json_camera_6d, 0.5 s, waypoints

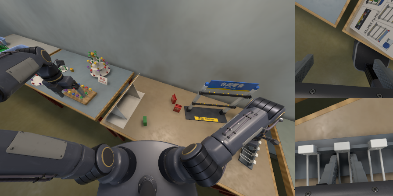R 760 356 717, 38 79 48, -70 59 -41, 23. L -410 -17 539, 0 58 81, 100 0 0, 110. Base. Head 0 54. Camera 831, 0 -58 -81
{"right": {"position": [0.760, 0.356, 0.717], "rotation": [0.608, 0.175, -0.774, -0.696, 0.587, -0.414], "gripper": 0.023}, "left": {"position": [-0.410, -0.017, 0.539], "rotation": [0.002, -0.813, 0.582, 1.000, 0.001, -0.002], "gripper": 0.110}, "base": [0.000, 0.000, 0.000], "head": [0.002, 0.950]}

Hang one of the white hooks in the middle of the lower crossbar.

{"right": {"position": [0.747, 0.317, 0.691], "rotation": [0.710, 0.123, -0.693, -0.588, 0.644, -0.489], "gripper": 0.017}, "left": {"position": [-0.410, -0.017, 0.539], "rotation": [0.002, -0.813, 0.582, 1.000, 0.000, -0.003], "gripper": 0.110}, "base": [0.000, 0.000, 0.000], "head": [0.003, 0.950]}
